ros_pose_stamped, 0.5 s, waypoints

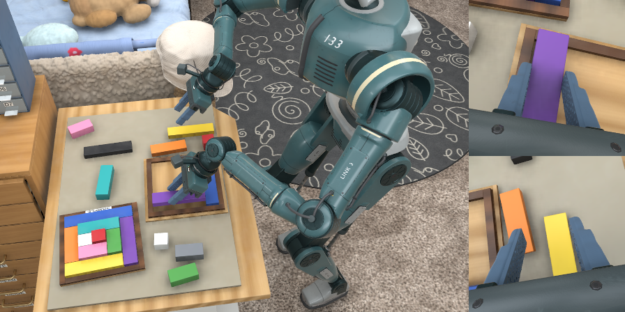R 439 -202 102, 62 -10 -78, -16 -99 0, 48. L 528 54 65, 63 -11 -77, -19 -98 -1, 34. Base. Camera 638 885 1163, -21 -62 -75, -95 32 0
right_pose: {position: {x: 0.4393, y: -0.2017, z: 0.1023}, orientation: {x: 0.940, y: -0.077, z: 0.332, w: 0.026}}
right_gripper: {position: 0.0482}
left_pose: {position: {x: 0.5282, y: 0.0540, z: 0.0653}, orientation: {x: 0.936, y: -0.089, z: 0.338, w: 0.029}}
left_gripper: {position: 0.0341}
base: {forward: 0.0000, left: 0.0000, turn_left: 0.000}

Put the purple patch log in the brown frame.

right_pose: {position: {x: 0.4391, y: -0.2015, z: 0.1026}, orientation: {x: 0.940, y: -0.077, z: 0.332, w: 0.025}}
left_pose: {position: {x: 0.5287, y: 0.0558, z: 0.0510}, orientation: {x: 0.937, y: -0.089, z: 0.337, w: 0.029}}
left_gripper: {position: 0.0001}
base: {forward: -0.0002, left: 0.0000, turn_left: 0.000}
